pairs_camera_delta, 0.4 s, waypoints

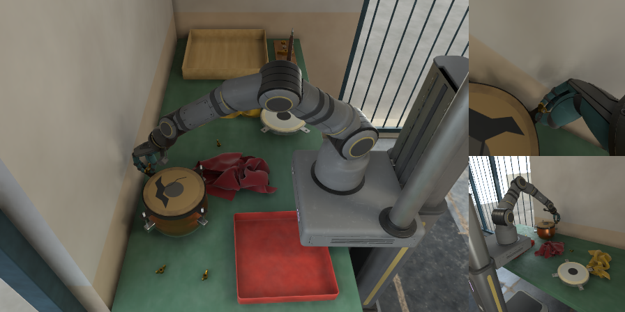R -261 40 1049, -1 71 71, -96 -19 18, 14, tips 13 26 104, 18 52 105, 3 52 105. Base. Camera 945, 0 -69 -73

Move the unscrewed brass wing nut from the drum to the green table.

position x=+0 y=+0 z=+0 grip=-8 thumb thumb_x=+0 thumb_y=+1 thumb_z=+0 index index_x=+0 index_y=-8 index_z=+0 middle middle_x=+0 middle_y=-4 middle_z=+0 | base forward=+0 left=+0 turn_left=+0.0
